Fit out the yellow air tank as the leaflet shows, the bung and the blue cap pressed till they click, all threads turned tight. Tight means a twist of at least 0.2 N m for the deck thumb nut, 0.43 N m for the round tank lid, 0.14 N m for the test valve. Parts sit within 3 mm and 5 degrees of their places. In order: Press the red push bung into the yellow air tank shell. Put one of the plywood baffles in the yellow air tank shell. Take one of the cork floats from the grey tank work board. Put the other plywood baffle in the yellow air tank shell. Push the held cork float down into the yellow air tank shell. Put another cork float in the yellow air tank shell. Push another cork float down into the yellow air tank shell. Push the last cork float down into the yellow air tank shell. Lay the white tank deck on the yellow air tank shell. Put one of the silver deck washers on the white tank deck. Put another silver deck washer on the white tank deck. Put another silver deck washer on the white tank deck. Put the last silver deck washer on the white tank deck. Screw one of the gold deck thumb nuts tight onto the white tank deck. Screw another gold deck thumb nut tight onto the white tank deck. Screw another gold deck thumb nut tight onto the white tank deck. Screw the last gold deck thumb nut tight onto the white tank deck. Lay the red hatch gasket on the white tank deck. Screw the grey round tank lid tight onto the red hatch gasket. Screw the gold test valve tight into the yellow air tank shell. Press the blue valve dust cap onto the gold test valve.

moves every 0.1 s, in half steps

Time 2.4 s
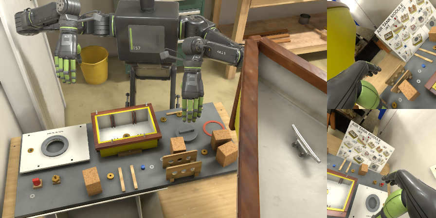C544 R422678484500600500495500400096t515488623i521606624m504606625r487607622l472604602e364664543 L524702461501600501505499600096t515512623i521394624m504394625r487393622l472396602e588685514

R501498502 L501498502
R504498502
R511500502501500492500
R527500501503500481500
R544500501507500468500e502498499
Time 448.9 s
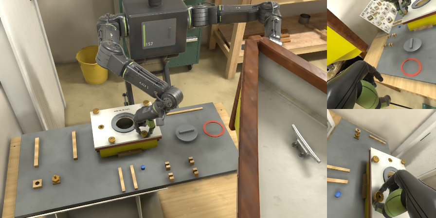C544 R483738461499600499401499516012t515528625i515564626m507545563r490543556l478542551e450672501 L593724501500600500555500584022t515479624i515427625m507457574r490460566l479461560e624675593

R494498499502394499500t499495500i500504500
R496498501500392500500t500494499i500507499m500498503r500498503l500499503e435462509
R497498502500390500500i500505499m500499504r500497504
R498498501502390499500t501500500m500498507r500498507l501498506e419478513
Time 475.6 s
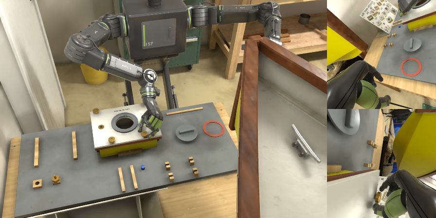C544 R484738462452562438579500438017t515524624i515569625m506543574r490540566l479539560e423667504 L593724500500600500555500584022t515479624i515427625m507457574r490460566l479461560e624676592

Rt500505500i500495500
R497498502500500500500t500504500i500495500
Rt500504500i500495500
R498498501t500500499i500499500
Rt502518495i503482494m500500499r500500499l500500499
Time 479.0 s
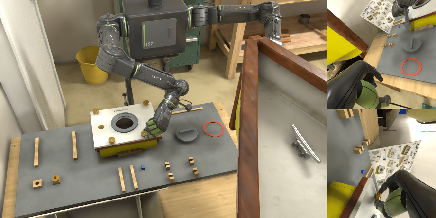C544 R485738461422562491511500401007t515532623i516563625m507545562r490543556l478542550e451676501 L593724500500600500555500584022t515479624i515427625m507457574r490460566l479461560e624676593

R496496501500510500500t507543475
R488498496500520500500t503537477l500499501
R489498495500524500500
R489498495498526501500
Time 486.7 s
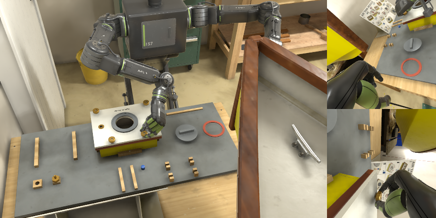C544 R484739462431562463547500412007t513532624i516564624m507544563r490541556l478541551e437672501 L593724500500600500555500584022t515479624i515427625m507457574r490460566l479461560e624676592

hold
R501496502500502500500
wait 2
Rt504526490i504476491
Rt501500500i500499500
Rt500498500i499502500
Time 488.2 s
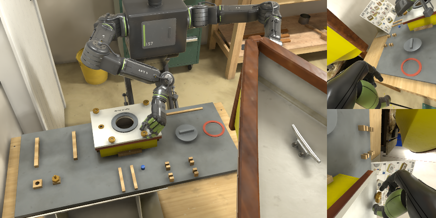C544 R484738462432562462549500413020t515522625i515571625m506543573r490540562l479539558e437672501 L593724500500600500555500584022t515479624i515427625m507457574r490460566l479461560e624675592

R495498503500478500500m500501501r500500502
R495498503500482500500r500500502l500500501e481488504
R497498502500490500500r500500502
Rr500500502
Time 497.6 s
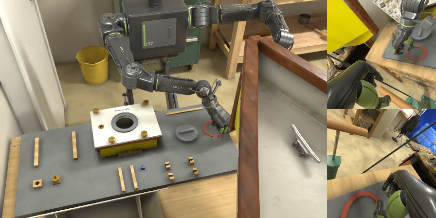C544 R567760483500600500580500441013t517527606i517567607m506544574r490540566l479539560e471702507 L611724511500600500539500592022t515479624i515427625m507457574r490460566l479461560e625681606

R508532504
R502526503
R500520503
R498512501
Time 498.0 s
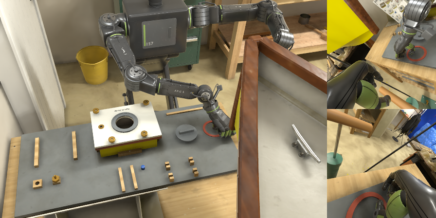C544 R568767484500600500580500441013t517527606i517567607m506544574r490540566l479539560e473706509 L611724511500600500539500592022t515479624i515427625m507457574r490460566l479461560e625680606

R498508501
R497504502
hold
hold
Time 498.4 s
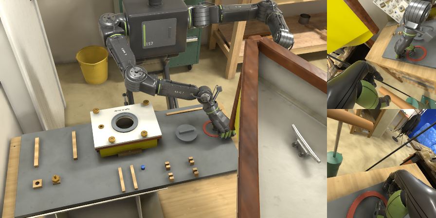C544 R568768484500600499580500441013t517528606i517567607m506544574r490540566l479539560e473707509 L611724511500600500539500592022t515479624i515427625m507457574r490460566l479461560e625680606

hold
R498500501t501505500i501495500
hold
Rt500504500
Ri500496500
Rt500501500i500496500
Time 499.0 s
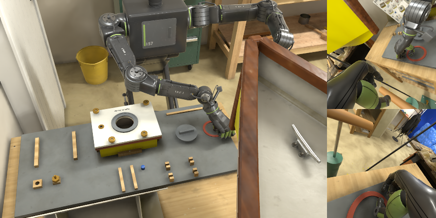C544 R568768484500600500580500440005t517532606i518561607m506544574r490540566l479539560e473707509 L611724511500600500539500592022t515479624i515427625m507457574r490460566l479461560e625680606

Rt500502500i500496501
R497500502t500503500i500496501
Rt500503500i500496500
R497502502t500503500i501495500
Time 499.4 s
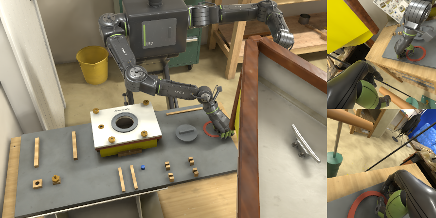C544 R568768484500600499580499440000t518535606i518557608m506544574r490540566l479539560e473707509 L611724511500600500539500592022t515479624i515427625m507457574r490460566l479461560e625680606

Rt500503500i501495500
Rt500500499i500499499
R497502502t500503497i500497497m500500498r500500498l500500498
R497500502t501506496i501494496m500500497r500500497l501500497
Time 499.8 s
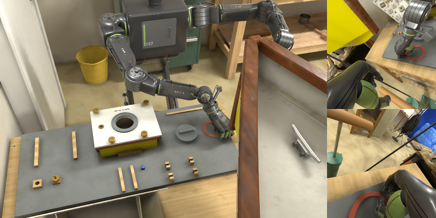C544 R568768484500600500580499440000t517535606i519556607m506544573r490540565l479539558e473707509 L611724511500600500539500592022t515479624i515427625m507457574r490460566l479461560e625680606

Rm500500497r500500497
Rt501507497m500500497r500500497l501501497
Rm500500497r500500497
Rm500500497r500500497l500500498
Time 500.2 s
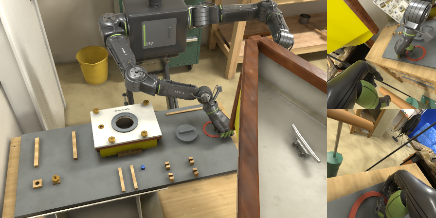C544 R568768484500600500580500440000t517535606i519556607m507544569r490540561l479540555e473707509 L611724511500600500539500592022t515479624i515427625m507457574r490460566l479461560e625680606

Rm500500497r500500497l500500498
hold
R497492502m500500497r500501497l500501498
R494480502
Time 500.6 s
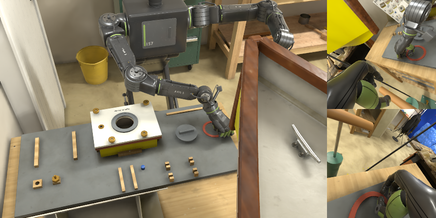C544 R568767484500600500580500441000t517535606i519556607m507544565r490541558l479540553e473707509 L611724511500600500539500592022t515479624i515427625m507457574r490460566l479461560e625680606

R487458499m500500497l500501498
R479438498500506500500m500501498r499501499
R466418497501512502500
R453404496502516503500e468446478
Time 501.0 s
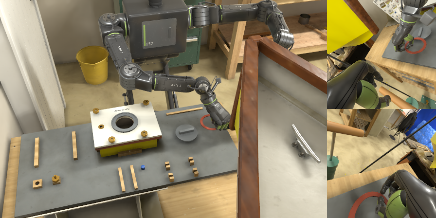C544 R563753483500600500577500436000t517535606i519556607m507545563r490541557l478541551e468701506 L611724511500600500539500592022t515479624i515427625m507457574r490460566l479461560e625680606

R438400492504520502500r500502499l500501500e457438476
R420414490504522502500
R400436486504522502500
R388464483503520505500
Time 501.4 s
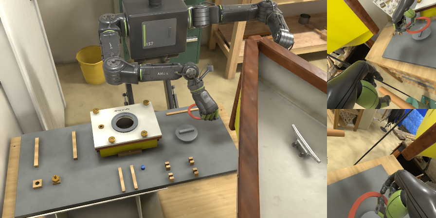C544 R545737480499600502565502424000t517535606i519556607m507545563r490543556l478542551e454691501 L611724511499600500539500592022t515479624i515427625m507457574r490460566l479461560e625681606

R381484483503520505500
R379494484504520502500e400494496
R378498482504522502500e400496504
R378500482505522504500e405498510
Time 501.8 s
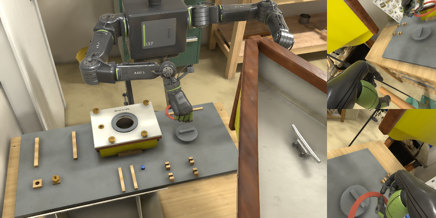C544 R519736477497600504553505415000t517535606i519556607m507545563r490543556l478542551e433690500 L611724511499600500539500592022t515479624i515427625m507457574r490460566l479461560e625680606

R377500481505522504500e402498517
R378502482505520504500e408498522
R380498481504520502500e408494530
R378498482504522502500
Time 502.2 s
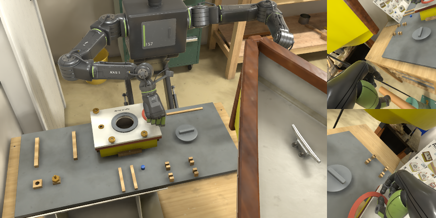C544 R493736472497600508539508408000t518535606i519556607m507545563r490543556l478542551e411689505 L611724511500600500539500592022t515479624i515427625m507457574r490460566l479461560e625681607

R381498483504520502500
R388500486506518501500
R403500487503516500500
R424500489503512500500
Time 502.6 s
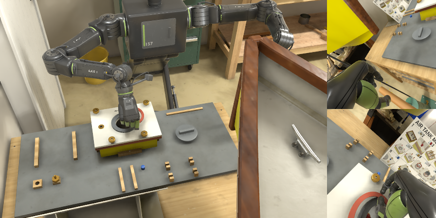C544 R470736469498599511526511404000t517535606i519556607m507545563r490543556l478542551e394689514 L611724511500600500539500592022t515479624i515427625m507457574r490460566l479461560e625681606

R447498493501508502500
R462498495
R476498497
hold
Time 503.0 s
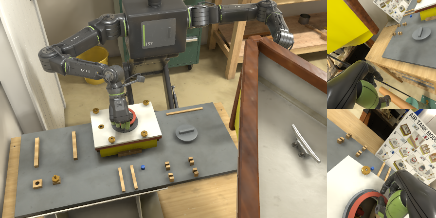C544 R463736468497599511524511404000t518535606i519556607m507545563r490543556l478542551e389690518 L611724511500600500539500592022t515479624i515427625m507457574r490460566l479461560e625681606

hold
hold
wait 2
R500500503
hold
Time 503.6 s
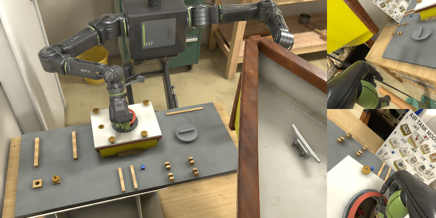C544 R464737468497599511524511404000t518535606i519556607m507545563r490543556l478542551e389690518 L611724511500600500539500592022t515479624i515427625m507457574r490460566l479461560e625681606

hold
hold
R500504500492500496500
R500510500485500493500
R500514500487500492500
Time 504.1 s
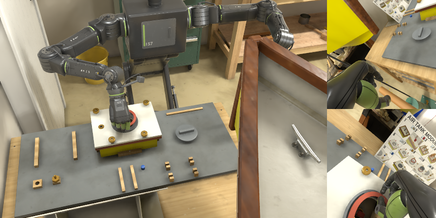C544 R464738468500600506524506403000t518535606i519556607m507545563r490543556l478542551e387691520 L611724511500600500539500592022t515479624i515427625m507457574r490460566l479461560e625681606

R500512500490500492500
R499506498e492498506
R499500498497500500500 Le500498500
hold
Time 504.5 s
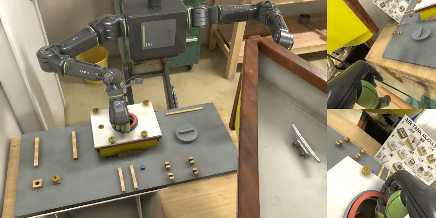C544 R464740467503600501524501403000t518535606i519556607m507545563r490543556l478542551e386691521 L611724511500600500539500592022t515479624i515427625m507457574r490460566l479461560e625681606

R500496503
hold
R498496501499500498500
R498494501
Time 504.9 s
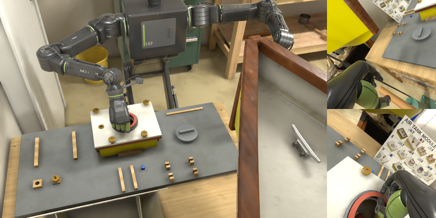C544 R464740467503600501524500403000t518535606i519556607m507545563r490543556l478542551e386690521 L611724511500600500539500592022t515479624i515427625m507457574r490460566l479461560e625680606

R500500503499500498500
R500504503
R498508501
R498508501
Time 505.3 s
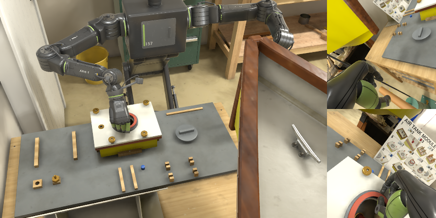C544 R464741467504600500524499403000t518535606i519556607m507545563r490543556l478542551e385691521 L611724511500600500539500592022t515479624i515427625m507457574r490460566l479461560e625680606

hold
hold
hold
Rt501504498i501497499
Rt500500499i500499500
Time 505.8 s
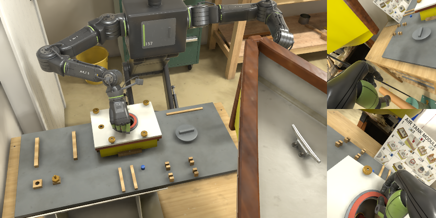C544 R464741467504600500524499403000t518535606i519556607m507545563r490543556l478542551e385691521 L611724511500600500539500592022t515479624i515427625m507457574r490460566l479461560e625680606

Rt500498500i500502500
Rt500495501i499505500
Rt500495501i499507500m500500501r500499501l500500501
Rt500498500m500499505r500498503l501498503
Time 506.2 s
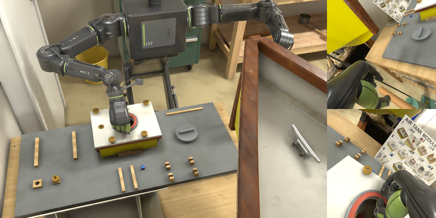C544 R464741467504600500524499403007t518531607i518560608m507545563r490543556l478542551e386691521 L611724511500600500539500592022t515479624i515427625m507457574r490460566l479461560e625680606

Rm500498507r500499503l501497504
Rm500499507r500499506l500499504
R497490502m500500506r500499505l500500503
R497474502r500500504l500500503
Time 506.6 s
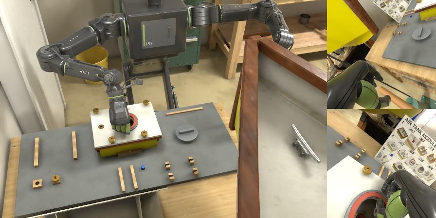C544 R464741467504600500524499403007t518531606i518563608m507543572r490541563l478540556e385691521 L611724511500600500539500592022t515479624i515427625m507457574r490460566l479461560e625680606

R498462501r500500502
R500456503r500500502l500500502
R498464501m500500501
R498482501l501500501
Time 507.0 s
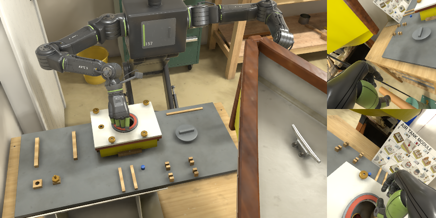C544 R464733467504600500524499403007t518531606i518563608m507543574r490541565l478540559e385688521 L611724511500600500539500592022t515479624i515427625m507457574r490460566l479461560e625680606

R498494501
Rl501499501
hold
Rt500499502i500502503
Rt500492509i499510511m499501509r500500504l500500501
Rt501479517i500525517m498513534r499501526l501497513
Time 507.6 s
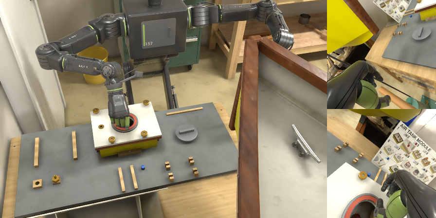C544 R464732467504600500524499403012t518529610i517567613m506543577r490541567l479539560e385688521 L611724511500600500539500592022t515479624i515427625m507457574r490460566l479461560e625680606

Rt498465515i502533513m497544548r496526551l499509537
Rt499468507i504526505m498557537r497553549l493542546
Rt498480499m500541514r498562525l491562527
Rt499491498i502507498m500522501r501534505l495550504
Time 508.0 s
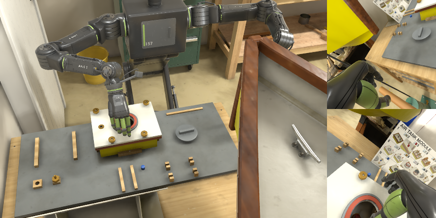C544 R464732467504600500524499403093t517491624i520602626m504596626r487589624l473577610e385688521 L611724511500600500539500592022t515479624i515427625m507457574r490460566l479461560e625680606

Rm500510500r501517498l499526493
Rm500506500r500507499l501510496
hold
R511496505t499512501i500488501m500489499r500490499l500493504
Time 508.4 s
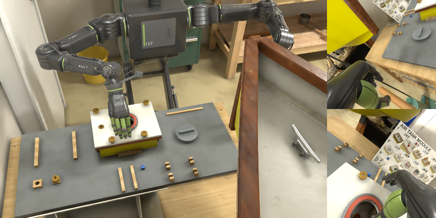C544 R464732467504600500524499403096t516488623i521606624m504606626r487606622l472603603e385688521 L611724511500600500539500592022t515479624i515427625m507457574r490460566l479461560e625680606

R531490510498500501500t499516501i500488501l500490505
R557484519t500514501i500487500m500488500r500490499l500489505
R580480524t500512500i500489500m500488500r500488500l500489502
R594480527500500503500t500513500i500488500m500488500r500487500l500488501
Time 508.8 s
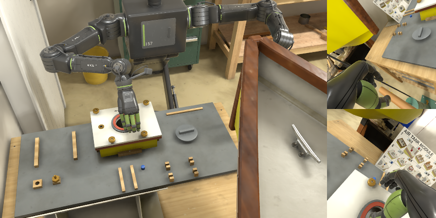C544 R476730470503600500524499403069t515505625i521589625m504590625r487591621l472588609e394688514 L611724511500600500539500592022t515479624i515427625m507457574r490460566l479461560e625680606

R601482530t500513500i500488500m500488500r500488500l500488500
R602492531t500511500i500488500m500488500r500488500l500495500
R601508532t501500500i500499500m500499500r500494500l500498500e596494460
R594526530501500502500t500505500i500497500m500499500r500494500l500497500
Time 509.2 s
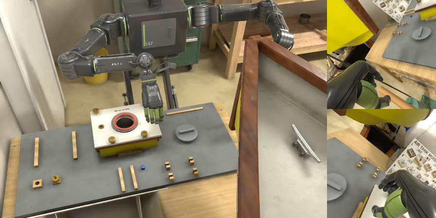C544 R498729477502600500524499403043t515518625i521575626m504577625r488576621l472578609e414686504 L611724511500600500539500592022t515479624i515427625m507457574r490460566l479461560e625680606

R589544526500498503500t500503500i500497500m500496500
R579556523m500495500
R565558520t500500499i500499500m500499500
R551552518500500500500t500505499i500497500m500500499
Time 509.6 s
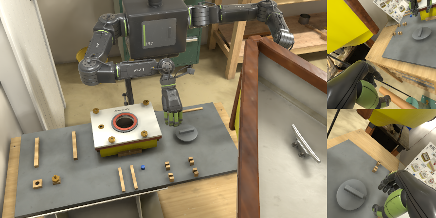C544 R516740482500600500525500403038t515521624i521573625m504574625r488573621l472575609e433692500 L611724511500600500539500592022t515479624i515427625m507457574r490460566l479461560e625680606

R539540514t500499500i500499500m501500500
R528526509t500504500i500497500m500498500
R520520508t500499501i500501500
R511512505e517500500
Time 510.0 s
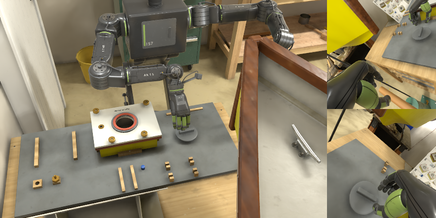C544 R523747484500600500525500403034t515523624i521571625m504573625r488573621l472575609e440696500 L611724511500600500539500592022t515479624i515427625m507457574r490460566l479461560e625680606

Rt500498500
R498498501
hold
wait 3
R496496501
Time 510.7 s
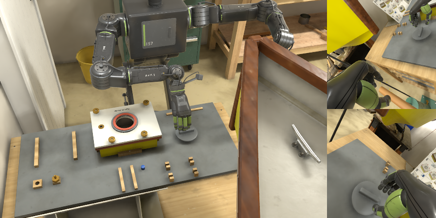C544 R524748484500600500525500403036t515521624i521572626m504573625r488573621l472575609e441696500 L611724511500600500539500592022t515479624i515427625m507457574r490460566l479461560e625680606

hold
hold
hold
R508512497500496500500
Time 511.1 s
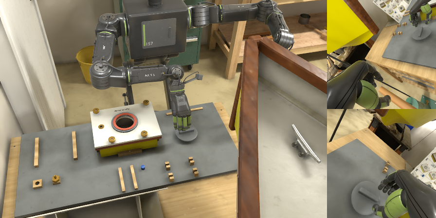C544 R524748484500600500525500403036t515521624i521572626m504573625r488573621l472575609e441696500 L611724511500600500539500592022t515479624i515427625m507457574r490460566l479461560e625680606

R518528495500490500500
R517536496500490500500
R509534499500494500500
R503526500499496498500
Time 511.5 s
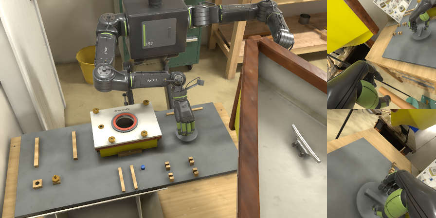C544 R528756483499600500531500405036t515521624i521572626m504573625r488573621l472575609e443700500 L611724511500600500539500592022t515479624i515427625m507457574r490460566l479461560e625680606

R498520501
R498510501
R498502501
hold
Rt500505500i500494500m500496500r500495500l500495500
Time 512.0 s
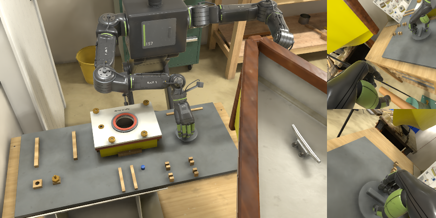C544 R528758483500600500532500405036t515521624i521572626m504573625r488573621l472575609e443701501 L611724511500600500539500592022t515479624i515427625m507457574r490460566l479461560e625680606

hold
Ri500494500m500496500r500495500l500495500
Rt500504500i500494500m500496500r500495500l500495500
Ri500494500m500496500r500495500l500495500
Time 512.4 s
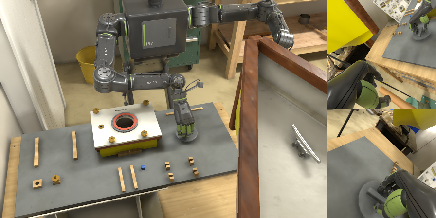C544 R528758483500600500531500405025t515527624i521565626m504568625r488566621l472569609e443701501 L611724511500600500539500592022t515479624i515427625m507457574r490460566l479461560e625680606

Rt500504500i500494500m500496500r500495500l500495500
Rt500504500i500494500m500496500r500495500l500495500
Rt500504500i500494500m500496500r500495500l500494500
Rt500504500i500493499m500496500r500495500l501494500
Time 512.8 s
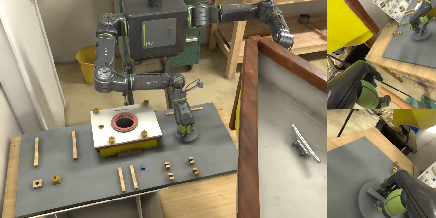C544 R528758483500600500531500405014t515531624i521558626m504562625r488560621l472562609e443701501 L611724511500600500539500592022t515479624i515427625m507457574r490460566l479461560e625680606

Rt500499500i500499499m500496500r500495500l501494500
Rm500496500r500495500l500494500
Rm500496500r500499500l500495500
Rm500495500r500501500
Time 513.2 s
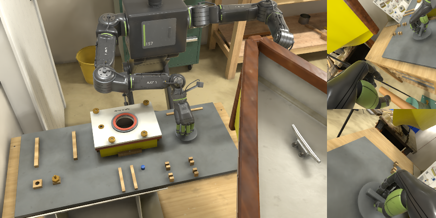C544 R528758483500600500531500405013t515529625i521557625m504557625r487555622l472554609e443701501 L611724511500600500539500592022t515479624i515427625m507457574r490460566l479461560e625680606

Rm500495500
Rt500503500m500501500r500499500
Rt501514496i500495498m500499498r500498499
Rt502524492i499490496m500496497r500497499l500501500
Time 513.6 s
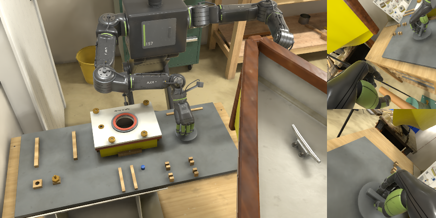C544 R528758483500600500532500405011t516531624i521557625m504556625r487555622l472553609e443701501 L611724511500600500539500592022t515479624i515427625m507457574r490460566l479461560e625680606

Rt503529488i499485494m501492496r501496499
Rt502526490
Rt502526490i499484494m501491497l500499500
hold
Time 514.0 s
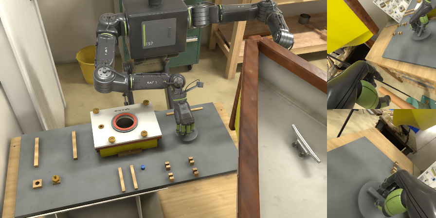C544 R528758483500600500532500405008t516533624i521557625m505555625r488554622l472554609e443701501 L611724511500600500539500592022t515479624i515427625m507457574r490460566l479461560e625680606

Rt501526489m500492496r500497498
hold
R497496502
R496484501
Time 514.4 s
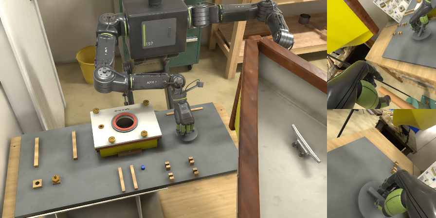C544 R528758483500600500532500405008t516533624i520557625m504555625r488553621l472553609e443701501 L611724511500600500539500592022t515479624i515427625m507457574r490460566l479461560e625680606

R493470500500498500500
R490456500500488500500i500483493r500499500
R486444500500474500500e472462495
R478428500500456500500
